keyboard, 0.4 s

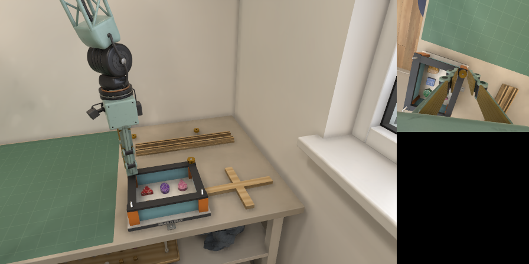R -234 500 696, 0 100 0, -40 0 92, 33. Base. Camera 1404, -1 48 87, 100 3 0

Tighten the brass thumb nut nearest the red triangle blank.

> q6 x33
